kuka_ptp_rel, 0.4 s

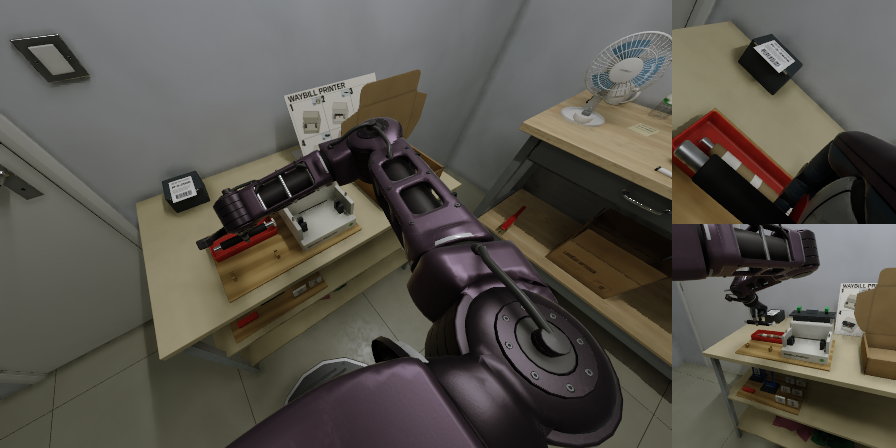R joints 88 24 -106 105 44 -71 92, 523 -1 151, 1 0 -100, 100 5 1, 9, tips 12 23 105, 13 51 106, 5 37 55, -8 33 49, -18 33 44. Torso joints 715. Camera 116 -38 628, 53 -31 -79, -50 -86 0

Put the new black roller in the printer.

PTP_REL {A1 3.21, A2 14.18, A3 -0.65, A4 4.66, A5 2.23, A6 5.52, A7 -8.76}
GRIP(0.0)
SET_middle({middle_x 0.0, middle_y 0.1, middle_z -1.5})
SET_little({little_x -0.3, little_y 1.0, little_z -0.6})
